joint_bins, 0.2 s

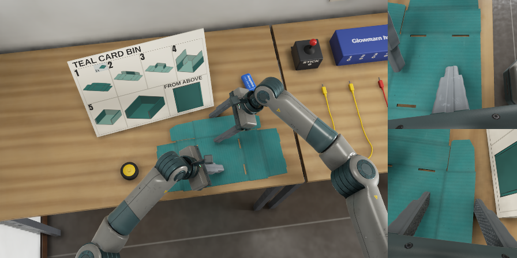R joints 80 6 -69 48 -82 77 -52, 771 78 828, -3 57 -82, 100 -1 -4, 81. L joints 62 39 -55 104 -94 77 -24, 628 93 819, 10 -58 -81, -98 -17 0, 0. Torso joints 560. Base. Camera 308 228 2096, 35 -6 -94, -16 -99 0

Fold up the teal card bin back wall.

131 133 128 142 129 130 139 160 128 128 128 128 128 128 128 0 128 128 128 128
